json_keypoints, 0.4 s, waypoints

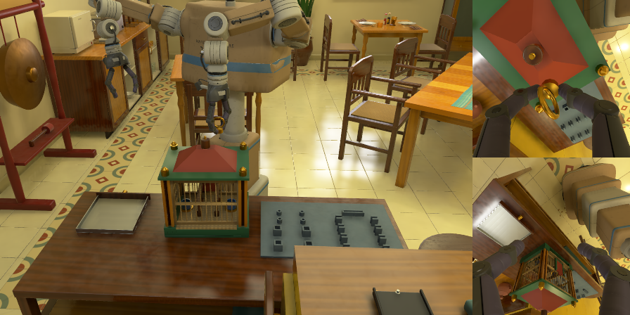R 325 -304 359, 7 24 -97, -96 26 0, 69, tips 0 -43 146, 0 42 147. L 442 191 350, -1 0 -100, -99 10 1, 18, tips 0 16 145, 0 -19 146. Base. Camera 1432 789 854, -78 -42 -47, -47 88 -1
{"right": {"points": [317.0, -332.0, 474.9, 367.8, -315.4, 358.6, 281.9, -292.0, 358.5], "thumb": [0.0, -43.1, 146.2], "index": [0.0, 42.5, 146.8]}, "left": {"points": [443.9, 190.5, 469.8, 423.6, 192.6, 350.0, 461.2, 188.8, 349.5], "thumb": [0.0, 15.8, 145.4], "index": [0.0, -18.6, 146.1]}, "base": [0.0, 0.0, 0.000]}

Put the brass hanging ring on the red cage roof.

{"right": {"points": [317.3, -332.6, 475.0, 368.1, -316.0, 358.7, 282.0, -292.5, 358.7], "thumb": [0.0, -43.4, 146.2], "index": [0.0, 42.8, 146.8]}, "left": {"points": [465.2, 159.9, 463.5, 453.1, 161.4, 343.6, 476.2, 159.0, 343.5], "thumb": [0.0, 3.2, 140.5], "index": [0.0, 0.4, 138.5]}}
